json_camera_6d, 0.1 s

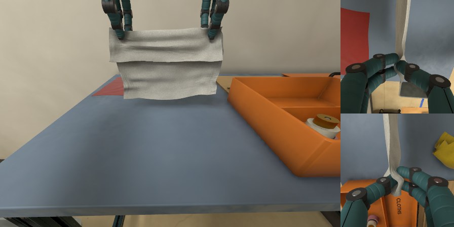R 94 -184 285, 0 85 53, -1 -53 85, 0, tips 0 -6 143, 12 7 145, -12 7 145. L -110 -182 283, 0 85 53, 2 53 -85, 0, tips 0 7 143, 12 -6 144, -12 -6 144. Base. Head 0 32. Camera 198, 0 -85 -53
{"right": {"position": [0.094, -0.184, 0.285], "rotation": [-1.000, 0.004, -0.007, -0.008, -0.532, 0.847], "gripper": 0.000, "thumb": [0.000, -0.006, 0.143], "index": [0.012, 0.007, 0.145], "middle": [-0.012, 0.007, 0.145]}, "left": {"position": [-0.110, -0.182, 0.283], "rotation": [1.000, -0.010, 0.023, 0.025, 0.526, -0.850], "gripper": 0.000, "thumb": [0.000, 0.007, 0.143], "index": [0.012, -0.006, 0.144], "middle": [-0.012, -0.006, 0.144]}, "base": [0.000, 0.000, 0.000], "head": [-0.001, 0.560]}

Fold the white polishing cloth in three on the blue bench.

{"right": {"position": [0.094, -0.182, 0.287], "rotation": [-1.000, 0.004, -0.007, -0.008, -0.531, 0.847], "gripper": 0.000, "thumb": [0.000, 0.002, 0.139], "index": [0.012, -0.001, 0.142], "middle": [-0.012, 0.000, 0.142]}, "left": {"position": [-0.110, -0.180, 0.284], "rotation": [1.000, -0.010, 0.023, 0.024, 0.526, -0.850], "gripper": 0.000, "thumb": [0.000, 0.001, 0.140], "index": [0.012, -0.002, 0.142], "middle": [-0.012, -0.002, 0.142]}, "base": [0.000, 0.000, 0.000], "head": [0.001, 0.560]}
